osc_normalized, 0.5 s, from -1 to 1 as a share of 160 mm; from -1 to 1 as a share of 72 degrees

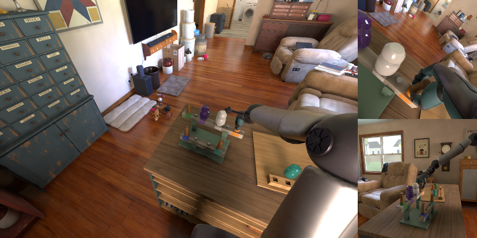R 628 109 181, 5 2 -100, 100 8 5, 18, tips 15 31 124, 24 62 124, 7 65 124, -10 43 56, -22 42 51. Base. Camera 16 188 736, 66 30 -69, 41 -91 0

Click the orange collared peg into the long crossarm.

[-0.003, 0.000, -0.056, 0.000, 0.000, 0.000, 0.94, 0.001, 0.029, -0.023, -0.001, -0.015, -0.009, -0.005, 0.005, 0.007, 0.000, 0.000, 0.000, 0.000, 0.000, 0.000, 0.000, 0.000, 0.000]
